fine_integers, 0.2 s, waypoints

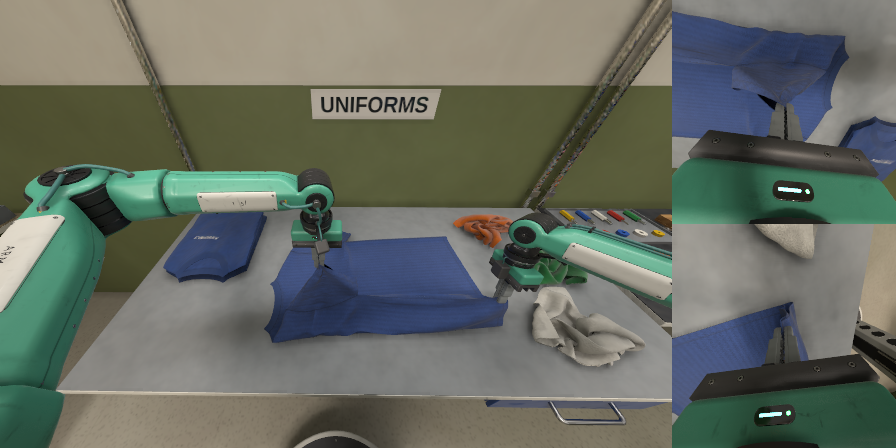R 478 -448 890, -21 0 -98, -98 0 21, 3. L 515 42 993, -1 1 -100, 0 100 1, 2. Base. Head 0 40. Camera 140 -2 1435, 76 0 -64, 0 -100 0
47811,-44840,89043,21131,-21098,-2309,312,51495,4166,99322,0,-31311,-106,195,0,0,0,5,6970

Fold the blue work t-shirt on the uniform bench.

48808,-44831,88124,20830,-20821,-2670,189,53768,4074,97440,-8,-31330,-148,0,-16,-32,0,-41,6970
